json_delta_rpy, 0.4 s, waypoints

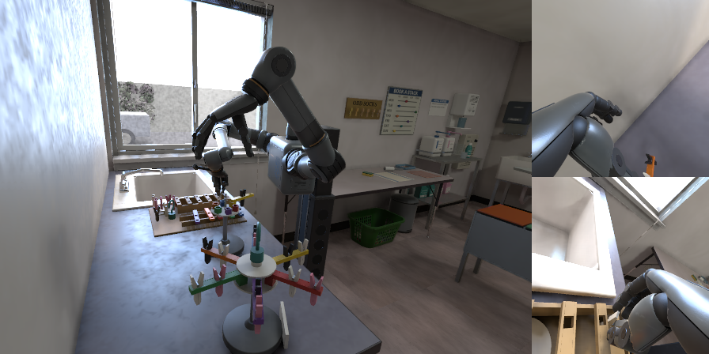R 394 -72 72, -9 4 -100, -38 -92 0, 22, tips 17 28 123, 25 66 125, 6 66 124, -13 40 66. L 440 606 415, 0 0 -100, -100 0 0, 96, tips 17 13 122, 29 -106 123, 6 -107 125, -18 -107 121. Base. Camera 503 1210 535, -25 -93 -28, -97 25 6

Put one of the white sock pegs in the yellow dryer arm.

{"right": {"position": {"x": 0.2, "y": 0.1, "z": 0.2}, "grip": 0.08, "thumb": {"thumb_x": 0.0, "thumb_y": 7.2, "thumb_z": 0.0}, "index": {"index_x": -1.4, "index_y": -11.1, "index_z": -0.8}, "middle": {"middle_x": 0.0, "middle_y": -7.8, "middle_z": 0.1}, "ring": {"ring_x": -0.1, "ring_y": 0.0, "ring_z": -0.6}}, "left": {"position": {"x": 0.1, "y": 0.1, "z": -0.1}}}
